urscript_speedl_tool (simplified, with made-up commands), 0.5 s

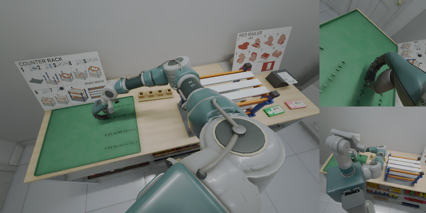R -321 645 348, 0 100 0, -97 0 -23, 21, tips 15 28 124, 23 64 125, 6 65 125, -10 42 56, -22 42 51. Base. Head -41 57. Camera 1567, 0 84 54, 100 0 0

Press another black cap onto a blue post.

speedl(in_tool([-0.004, -0.193, -0.109, 0.00, 0.00, 0.00]), a=5)
rq_move(237)
set_thumb([0.000, 0.000, 0.000])
set_index([0.000, 0.000, 0.000])
set_middle([0.000, 0.000, 0.000])
set_ring([0.000, 0.000, 0.000])
set_little([0.000, 0.000, 0.000])
set_base([0.000, 0.000, 0.000])
set_head([0.00, 0.00])
